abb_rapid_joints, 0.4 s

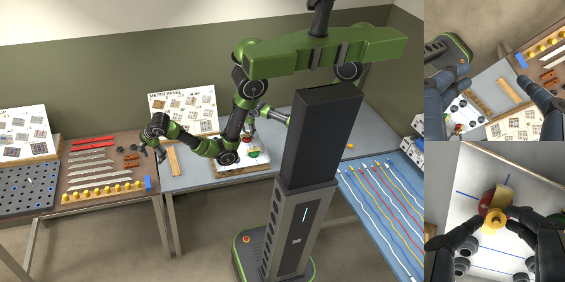R joints -36 6 82 -9 -49 -165, 482 55 116, 0 0 -100, -91 -42 0, 29, tips 0 -24 145, 12 22 146, -12 22 146. L joints 86 8 126 24 -100 153, 151 635 379, 0 0 -100, 67 74 0, 64, tips 0 41 145, 12 -40 146, -12 -40 146. Torso joints 836. Base. Camera -908 614 1423, 71 -17 -68, -25 -97 -2
T_ROB_R: MoveAbsJ [-35.9,5.8,82.4,-9.1,-49.0,-165.4], vmax, fine, tool0;
T_ROB_R: g_MoveTo 28.8;
T_ROB_R: Set_thumb [0.0,-23.5,145.5];
T_ROB_R: Set_index [11.5,22.3,146.4];
T_ROB_R: Set_middle [-11.5,22.4,146.4];
T_ROB_L: MoveAbsJ [86.4,8.0,126.2,23.9,-100.0,152.9], vmax, fine, tool0;
T_ROB_L: g_MoveTo 63.7;
T_ROB_L: Set_thumb [0.0,41.0,145.2];
T_ROB_L: Set_index [11.5,-39.9,146.5];
T_ROB_L: Set_middle [-11.5,-39.9,146.4];
Set_torso [835.9];
Set_base [0.0,0.0,0.0];

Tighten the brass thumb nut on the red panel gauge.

T_ROB_R: MoveAbsJ [-40.3,8.5,78.8,-31.7,-61.3,-124.6], vmax, fine, tool0;
T_ROB_R: g_MoveTo 5.5;
T_ROB_R: Set_thumb [0.0,-0.1,136.4];
T_ROB_R: Set_index [11.5,4.4,140.5];
T_ROB_R: Set_middle [-11.5,4.5,140.5];
T_ROB_L: g_MoveTo 64.0;
T_ROB_L: Set_thumb [0.0,41.2,145.2];
T_ROB_L: Set_index [11.5,-39.7,146.5];
T_ROB_L: Set_middle [-11.5,-39.7,146.4];
Set_base [0.1,0.0,0.0];
